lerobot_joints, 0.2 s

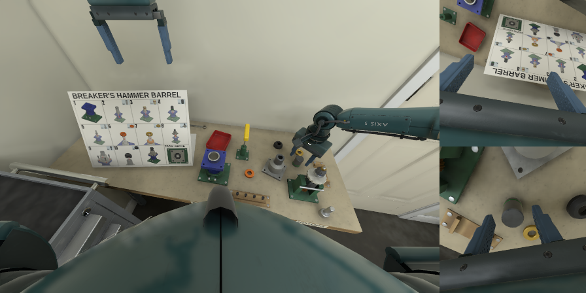R joints 95 54 -123 93 -89 61 -92, 465 -325 49, 0 -1 -100, 76 65 0, 56. L joints 130 30 -113 77 -57 97 -138, 499 185 407, 0 0 -100, 0 100 0, 110. Torso joints 401. Base. Head 0 50. Camera 106 0 545, 64 0 -77, 0 -100 0
{"right_j1.pos": 94.7, "right_j2.pos": 54.1, "right_j3.pos": -122.7, "right_j4.pos": 93.4, "right_j5.pos": -89.2, "right_j6.pos": 61.3, "right_j7.pos": -91.9, "right_grip.pos": 51, "left_j1.pos": 129.8, "left_j2.pos": 30.5, "left_j3.pos": -112.7, "left_j4.pos": 77.3, "left_j5.pos": -57.2, "left_j6.pos": 97.1, "left_j7.pos": -137.9, "left_grip.pos": 100, "t1.pos": 401.0, "forward.pos": 0.0, "left.pos": 0.0, "turn_left.pos": 0.0, "pan.pos": 0.3, "tilt.pos": 49.9}

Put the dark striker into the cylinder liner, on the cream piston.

{"right_j1.pos": 94.7, "right_j2.pos": 54.1, "right_j3.pos": -122.6, "right_j4.pos": 93.4, "right_j5.pos": -89.2, "right_j6.pos": 61.3, "right_j7.pos": -92.2, "right_grip.pos": 16, "left_j1.pos": 129.8, "left_j2.pos": 30.5, "left_j3.pos": -112.7, "left_j4.pos": 77.3, "left_j5.pos": -57.2, "left_j6.pos": 97.1, "left_j7.pos": -137.9, "left_grip.pos": 100, "t1.pos": 401.0, "forward.pos": 0.0, "left.pos": 0.0, "turn_left.pos": 0.0, "pan.pos": 0.2, "tilt.pos": 49.8}
